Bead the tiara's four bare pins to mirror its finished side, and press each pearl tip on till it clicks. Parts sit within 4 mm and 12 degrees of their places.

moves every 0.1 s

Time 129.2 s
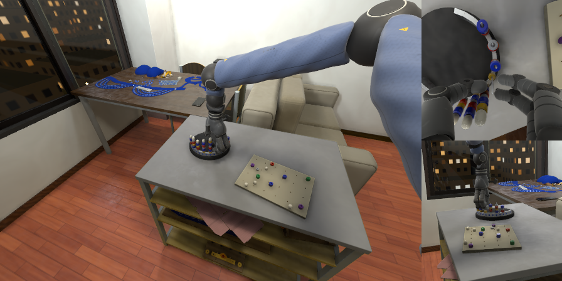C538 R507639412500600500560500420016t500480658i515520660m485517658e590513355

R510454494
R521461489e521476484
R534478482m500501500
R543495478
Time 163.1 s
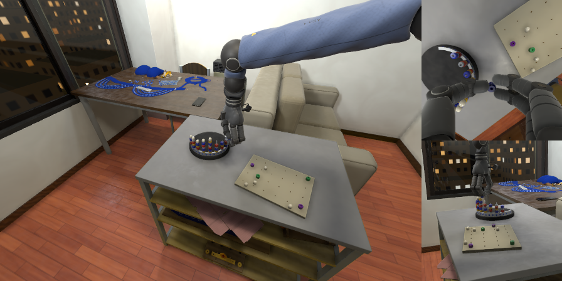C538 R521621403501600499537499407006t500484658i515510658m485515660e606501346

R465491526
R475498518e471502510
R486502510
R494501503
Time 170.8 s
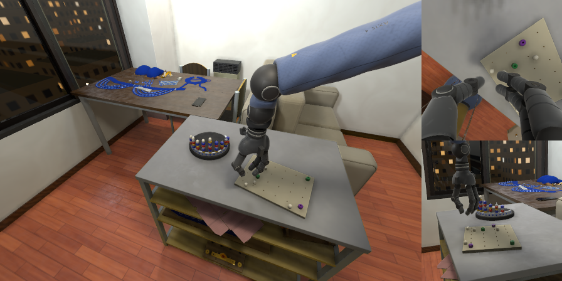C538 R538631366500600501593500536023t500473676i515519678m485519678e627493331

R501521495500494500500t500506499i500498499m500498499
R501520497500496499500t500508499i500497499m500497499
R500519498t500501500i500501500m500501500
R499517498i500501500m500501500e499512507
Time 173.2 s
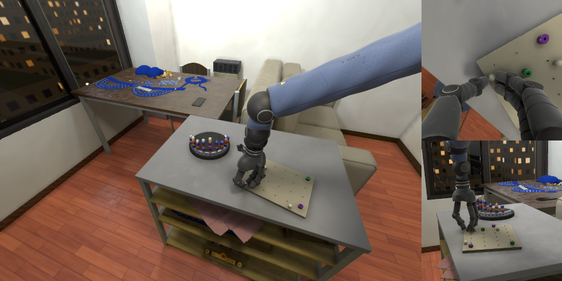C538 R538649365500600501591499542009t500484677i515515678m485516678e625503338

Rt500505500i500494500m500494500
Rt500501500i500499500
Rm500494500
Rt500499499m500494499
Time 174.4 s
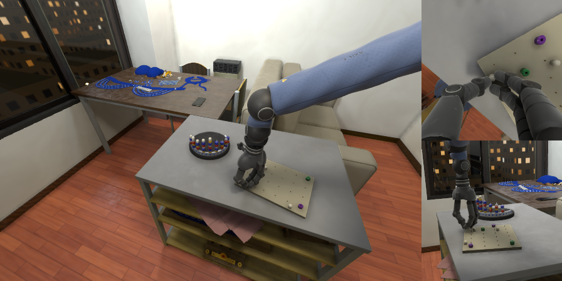C538 R538646365500600501591499542000t500488676i515514679m485506676e625502337

R494469506500498500500e499481491
R488463517500495500500e490477494
R482463526501492499500e482478499
R478469534502489498500e474483505
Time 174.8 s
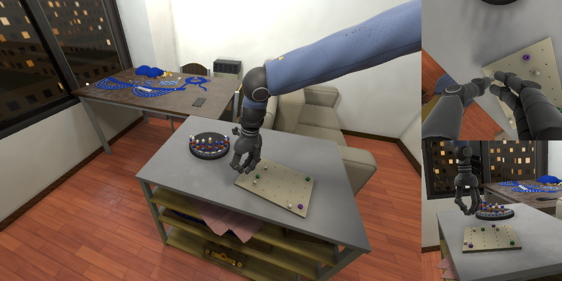C538 R533632373501600502587499550000t500488677i515514679m485506676e621493335

R475476539502488498500e469488509
R474479541502488499500e469491510
R474481541502488499500e468492510
R474482541503488499500e468494510
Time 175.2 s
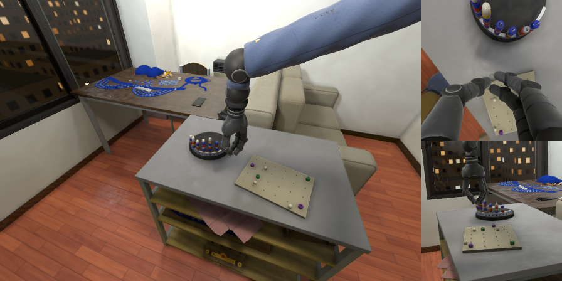C538 R523623391502600504576496565000t500488677i515514679m485506676e607488338

R473483540503488499500e467495510
R474484539503490499500
R476487537503492500500
R481493529502495500500
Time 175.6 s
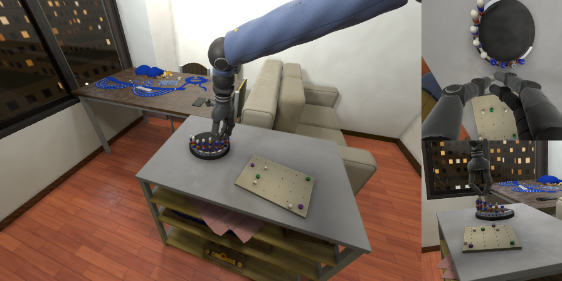C538 R513618408502600507566494575000t500488677i515514679m485506676e593486342

R488499519
R494502508
hold
R499500498
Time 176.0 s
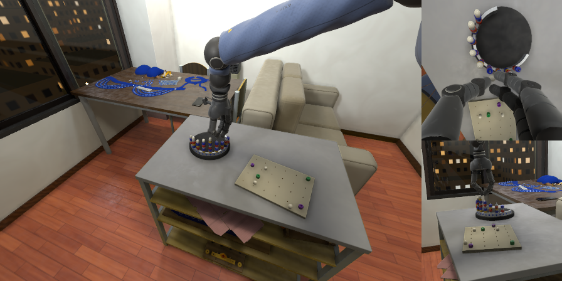C538 R511619411502600508566493575000t500488677i515514679m485505676e589487344

hold
hold
hold
hold
R497504500i500490496
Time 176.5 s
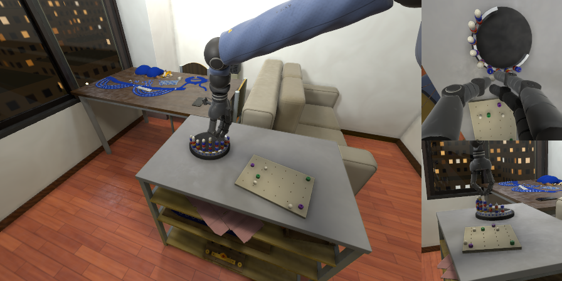C538 R511619411502600508566493575000t500488677i515514679m485505676e589487344

R495510500
R495511500
R497509499
R499505499
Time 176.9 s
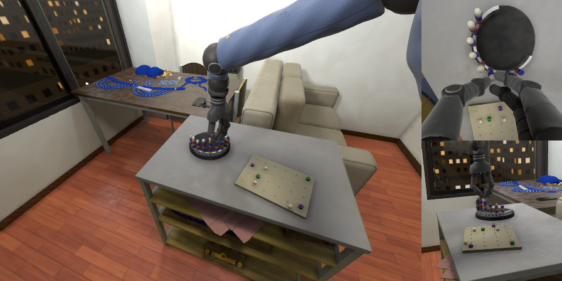C538 R509623411502600508566493575000t500488677i515514679m485505676e588490346

R500504499
R499502499
R499503499
hold
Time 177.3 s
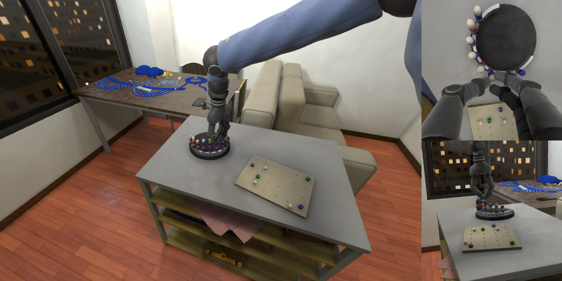C538 R509625412502600508566493575000t500488677i515514679m485505676e588491346

hold
hold
R499503498501500499500t500508497i500488495m500498499
R499505498502500498500t500516492i500482491m500492496
R499507497502500498500t500523488i500476488m500486493
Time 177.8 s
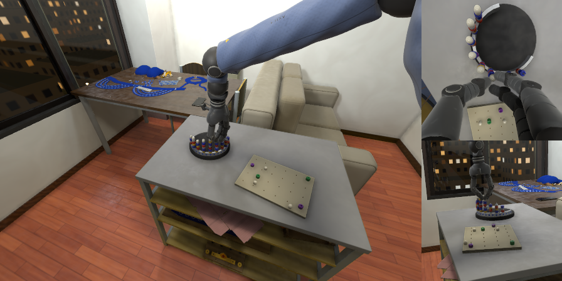C538 R509625412502599510566491575000t500488676i515514678m485503675e587491346

R499508497502500498500i500475488
R500509498502500498500i500474488
R500511498501500497500
R500512497501500497500t500522488i500476490
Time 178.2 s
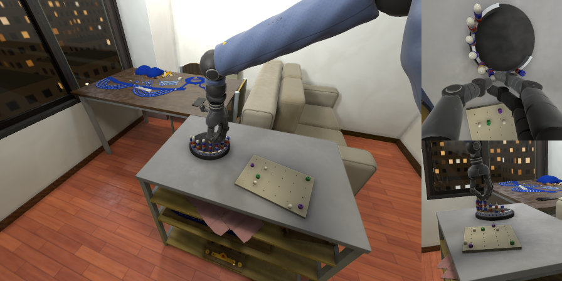C538 R509626412505599513565487574000t500490675i515515678m485500674e585490347

R500513497501500498500
hold
R500509498500500499500
hold
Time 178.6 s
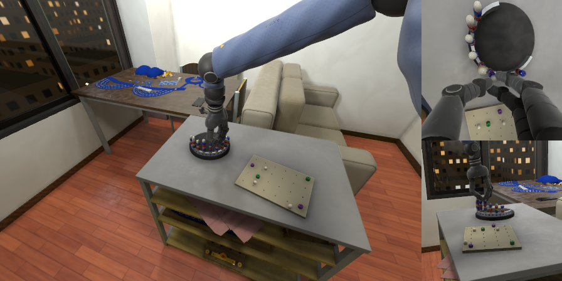C538 R509628411506599515565484574000t500492674i515516679m485500674e584491347

hold
hold
R501503499t500511495i500486495m500495498
R501498500t500499500i500499500m500499500
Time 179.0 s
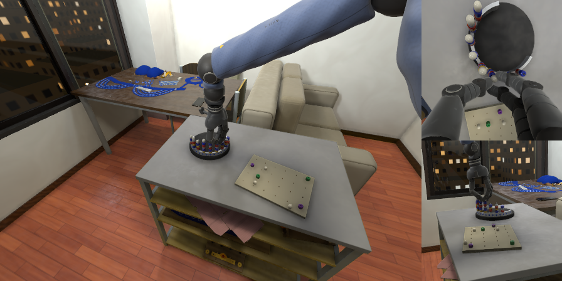C538 R509627411507599515565484574000t500491674i515517679m485501674e584490347

R501496501t500499500i500501500m500501500
R501495501t500498500i500503500m500503500
Rt500498499i500504500m500505500
R499495500t500496500i500505500m500511502
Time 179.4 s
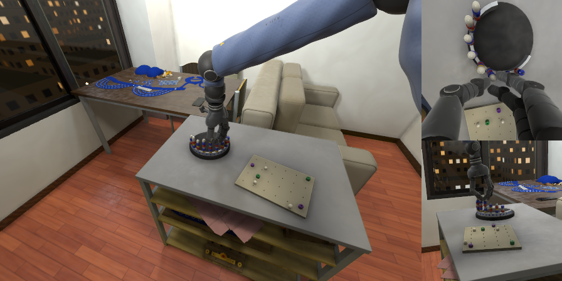C538 R509626411507599515565484574002t500487675i515519679m485503674e584490346

R499489500t500494501i500501499m500512503
R501482498t500494502i500499499m500511503
R514479492500501499500m500508502e511487490
R529481486500502500500e525486485
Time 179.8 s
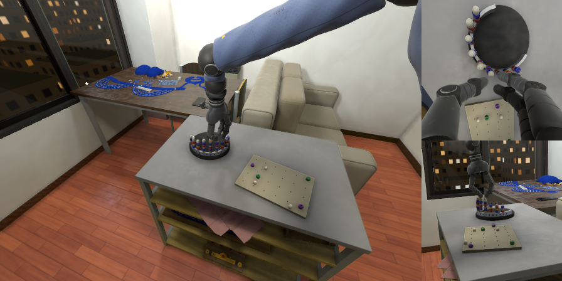C538 R512621410508599515565484574014t500481676i515520678m485515677e587486343

R542493482498504501500m500503501
R548504480497505502500t500499500m500502501
R549512480496506502500
R548513480496506502500
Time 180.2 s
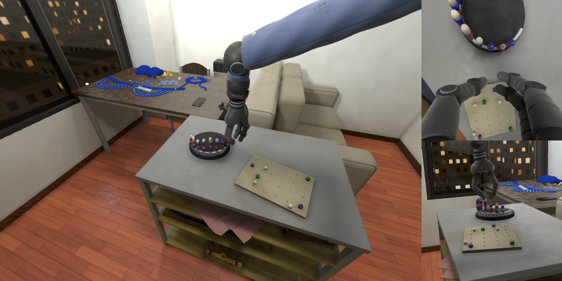C538 R531621403506599511571488570017t500480676i515520678m485518678e605485337

R548513479496506502500
R548513479496506502500e543511484
R547515479496506502500e541512484
R546519480496506502500e543519485
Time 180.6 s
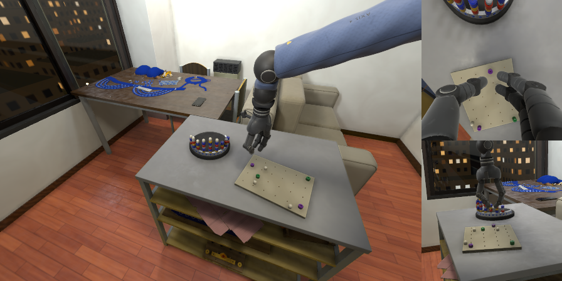C538 R551627394503600505577494564017t500480676i515520678m485519678e624489330

R540526483496505502500e546537491
R531532486496503502500e537541496
R518531492e521532501
R506523497e511526505
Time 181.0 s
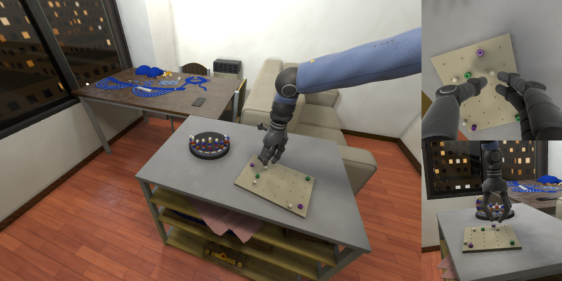C538 R564640388500600500580500560017t500480676i515520678m485519678e639503327

R500511498e509521504
R499504498e508517502
Re505510501
hold
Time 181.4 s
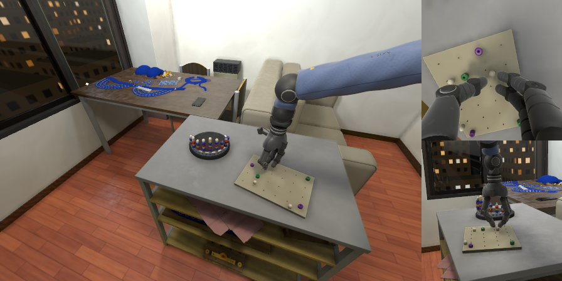C538 R565644388500600500580500560017t500480676i515520678m485519678e642509328

hold
hold
R499503500500501500500
R499508500
R499511499
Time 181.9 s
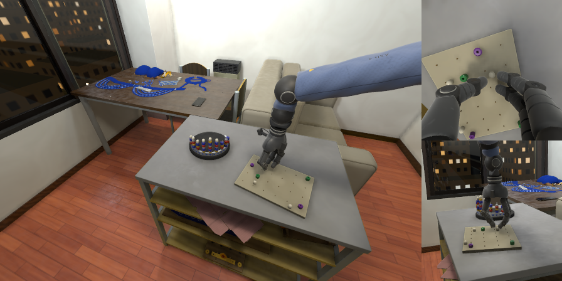C538 R565646388500600500580500560017t500480676i515520678m485519678e642510329

R499510499
R499507499
hold
hold
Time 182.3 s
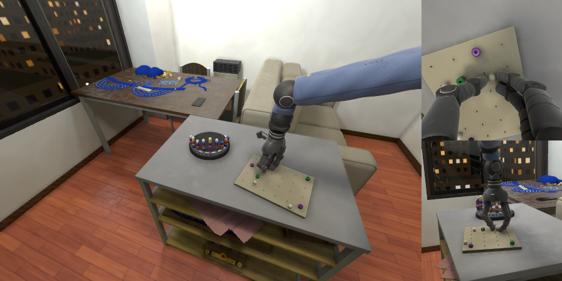C538 R565649388500600500580500560017t500480676i515520678m485519678e642512330

hold
R499499499
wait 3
Rt500504500i500494500m500495500
hold
Rt500504500i500494500m500495500
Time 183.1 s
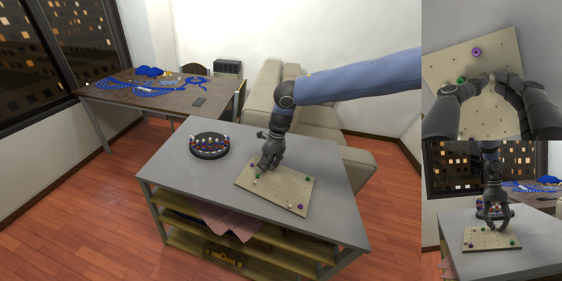C538 R565649388500600500580500560011t500482676i515516679m485516678e642512330

Rt500505500i500494500m500495500
Ri500494500m500495500
Rt500499500i500499499m500495500
Rt500501500i500497499m500498500
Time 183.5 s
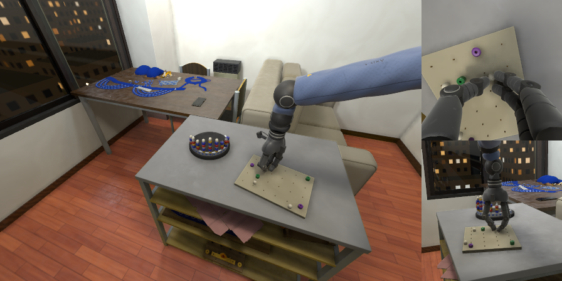C538 R565649388500600500580500560005t500484677i515513679m485510678e642512330

Rt500504498i500495498m500499499
Rt500508497i500493498m500497498
Rt500509497i500492497m500496498
Rt500508497i500492497
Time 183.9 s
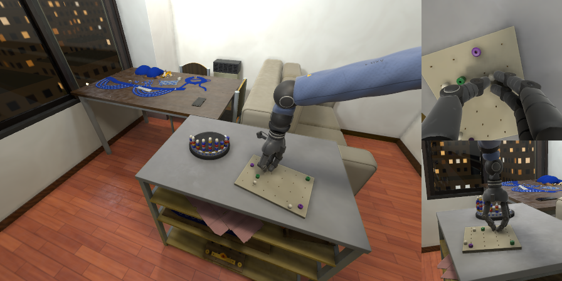C538 R565649388500600500580500560001t500486676i515513679m485507677e642512330

hold
Ri500491497
hold
hold
R499494500
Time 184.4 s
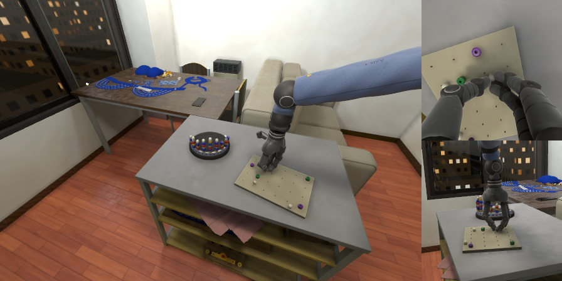C538 R565649388500600500580500560000t500487676i515513679m485506676e642512330

R498488500
R495478501500499500500
R491470503500497500500
R481465510501494499500
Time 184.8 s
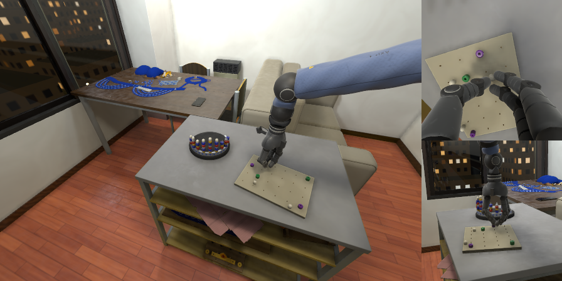C538 R563641389500600501579500561000t500487676i515513679m485506676e641508328

R471464516501491499500e474478509
R462471520501489499500e466481515
R458478523502487499500e463486518
R456484524502486499500e461491520
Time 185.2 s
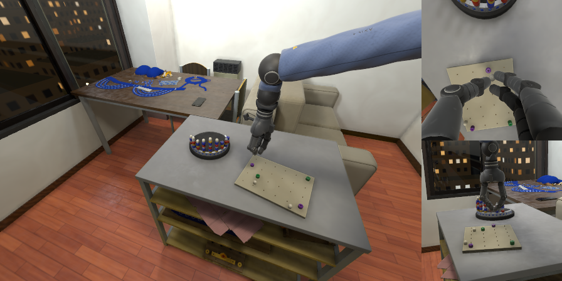C538 R550629397501600503569498573000t500487676i515513679m485506676e628500334

R455485525503485499500e460492519
R456485524503486500500e462494517
R457485523502487500500
R458487523502489500500
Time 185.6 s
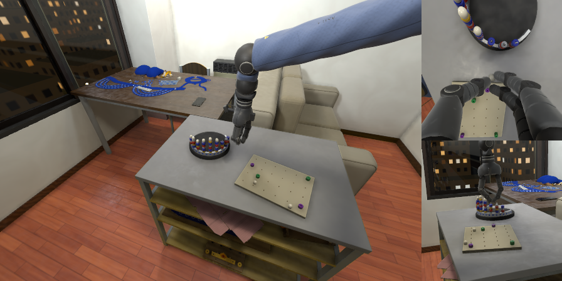C538 R531623408500600506552495585000t500487676i515513679m485506676e610495341

R460490522503491500500
R469496517502494500500
R480502510
R490503504
